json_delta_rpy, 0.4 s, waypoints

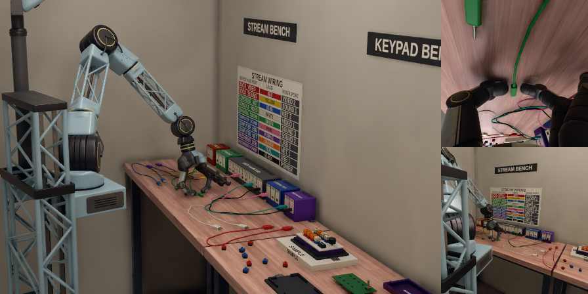R 589 48 7, 8 -31 -95, 99 -10 11, 21, tips 0 -23 158, 30 125 157, 0 21 160, -30 125 157. Base. Camera -899 -2158 818, 57 79 -23, 81 -58 1

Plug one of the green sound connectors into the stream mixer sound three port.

{"arm": {"position": {"x": 0.1, "y": 0.2, "z": -0.1}, "rotation": {"roll": 0.0, "pitch": 0.0, "yaw": 0.1}, "grip": 0.05, "thumb": {"thumb_x": 0.0, "thumb_y": 6.0, "thumb_z": 0.0}, "index": {"index_x": 0.0, "index_y": 0.3, "index_z": -0.3}, "middle": {"middle_x": 0.0, "middle_y": -7.7, "middle_z": 0.1}, "ring": {"ring_x": 0.0, "ring_y": 0.2, "ring_z": -0.2}}, "base": {"forward": 0.2, "left": 0.0, "turn_left": 0.0}}
